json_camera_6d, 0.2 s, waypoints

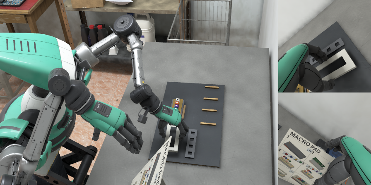R -57 121 933, 10 75 65, 97 9 -25, 96, tips 15 -12 123, 21 106 124, 4 106 125, -13 107 122, -28 104 102. L 127 165 1384, 10 76 65, -98 -3 20, 47, tips 15 -15 124, 24 -77 125, 6 -78 125, -10 -41 57, -22 -41 52. Base. Camera 1077, -10 -76 -65
{"right": {"position": [-0.057, 0.121, 0.933], "rotation": [0.242, -0.651, 0.720, 0.965, 0.086, -0.246], "gripper": 0.096, "thumb": [0.015, -0.012, 0.123], "index": [0.021, 0.106, 0.124], "middle": [0.004, 0.106, 0.125], "ring": [-0.013, 0.107, 0.122], "little": [-0.028, 0.104, 0.102]}, "left": {"position": [0.127, 0.165, 1.384], "rotation": [-0.169, 0.653, -0.738, -0.980, -0.032, 0.196], "gripper": 0.047, "thumb": [0.015, -0.015, 0.124], "index": [0.024, -0.077, 0.125], "middle": [0.006, -0.078, 0.125], "ring": [-0.010, -0.041, 0.057], "little": [-0.022, -0.041, 0.052]}, "base": [0.000, 0.000, 0.000]}

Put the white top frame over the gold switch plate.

{"right": {"position": [-0.057, 0.121, 0.933], "rotation": [0.242, -0.651, 0.720, 0.965, 0.086, -0.247], "gripper": 0.096, "thumb": [0.015, -0.012, 0.123], "index": [0.021, 0.106, 0.124], "middle": [0.004, 0.106, 0.125], "ring": [-0.013, 0.107, 0.122], "little": [-0.028, 0.104, 0.102]}, "left": {"position": [0.126, 0.142, 1.377], "rotation": [-0.169, 0.653, -0.738, -0.980, -0.033, 0.195], "gripper": 0.033, "thumb": [0.016, -0.028, 0.122], "index": [0.023, -0.071, 0.124], "middle": [0.006, -0.071, 0.124], "ring": [-0.010, -0.042, 0.056], "little": [-0.022, -0.042, 0.051]}, "base": [0.000, 0.000, 0.000]}
